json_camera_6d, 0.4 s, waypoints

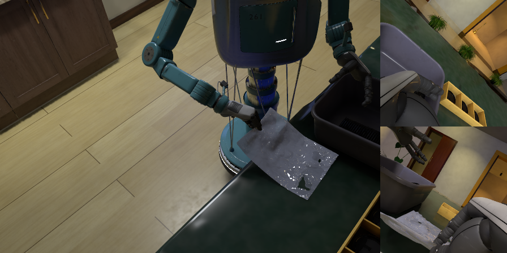R 229 6 1122, 60 62 50, 59 9 -80, 0, tips 15 36 125, 18 49 125, 6 45 63. L 476 -107 991, -52 76 -40, -84 -53 8, 96, tips 15 12 123, 21 -106 124, 4 -106 125. Camera 1696, -14 -68 -72
{"right": {"position": [0.229, 0.006, 1.122], "rotation": [0.542, -0.780, 0.313, 0.587, 0.085, -0.805], "gripper": 0.000, "thumb": [0.015, 0.036, 0.125], "index": [0.018, 0.049, 0.125], "middle": [0.006, 0.045, 0.063]}, "left": {"position": [0.476, -0.107, 0.991], "rotation": [0.159, -0.379, -0.912, -0.842, -0.534, 0.075], "gripper": 0.096, "thumb": [0.015, 0.012, 0.123], "index": [0.021, -0.106, 0.124], "middle": [0.004, -0.106, 0.125]}}

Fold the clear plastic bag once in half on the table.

{"right": {"position": [0.249, -0.003, 1.074], "rotation": [0.580, -0.771, 0.263, 0.665, 0.262, -0.699], "gripper": 0.000, "thumb": [0.017, 0.055, 0.119], "index": [0.020, 0.031, 0.117], "middle": [0.006, 0.045, 0.063]}, "left": {"position": [0.476, -0.107, 0.991], "rotation": [0.159, -0.379, -0.912, -0.842, -0.535, 0.075], "gripper": 0.096, "thumb": [0.015, 0.012, 0.123], "index": [0.021, -0.106, 0.124], "middle": [0.004, -0.106, 0.125]}}
